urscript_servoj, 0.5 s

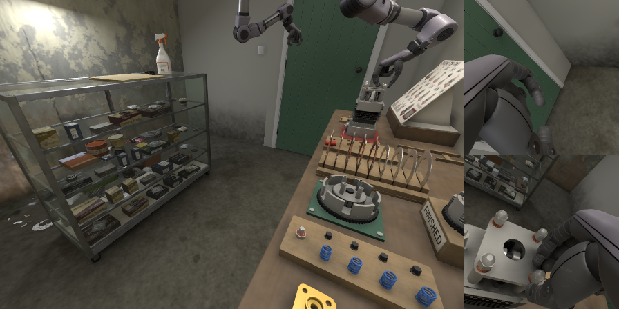R joints 27 20 55 49 -105 -121, 442 -370 1033, 0 0 -100, -38 92 0, 23, tips 15 28 124, 22 66 125, 5 67 125, -11 40 66, -27 38 59. L joints -5 14 126 10 -83 8, 431 315 1197, 0 0 -100, -100 0 0, 13, tips 15 -27 109, 23 -66 110, 5 -43 74, -11 -40 66, -27 -37 59. Torso joints 772. Base. Camera -475 -995 1143, 29 84 -46, 94 -33 1
servoj([0.4706, 0.3502, 0.9651, 0.8576, -1.8251, -2.1162]) # right
rq_move(193) # right
set_thumb([0.015, 0.028, 0.124]) # right
set_index([0.022, 0.066, 0.125]) # right
set_middle([0.005, 0.067, 0.125]) # right
set_ring([-0.011, 0.040, 0.066]) # right
set_little([-0.027, 0.038, 0.059]) # right
servoj([-0.0945, 0.2448, 2.2005, 0.1805, -1.4496, 0.1477]) # left
rq_move(221) # left
set_thumb([0.015, -0.027, 0.109]) # left
set_index([0.023, -0.066, 0.110]) # left
set_middle([0.005, -0.043, 0.074]) # left
set_ring([-0.011, -0.040, 0.066]) # left
set_little([-0.027, -0.037, 0.059]) # left
set_torso([0.772])
set_base([0.000, 0.000, 0.0000])

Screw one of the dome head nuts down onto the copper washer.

servoj([0.4717, 0.3493, 0.9629, 0.8567, -1.8247, -2.1133]) # right
rq_move(222) # right
set_thumb([0.015, 0.032, 0.124]) # right
set_index([0.022, 0.058, 0.125]) # right
set_middle([0.005, 0.059, 0.125]) # right
rq_move(220) # left
set_thumb([0.015, -0.027, 0.108]) # left
set_ring([-0.012, -0.040, 0.065]) # left
set_little([-0.027, -0.038, 0.059]) # left
set_base([0.000, 0.000, -0.0001])
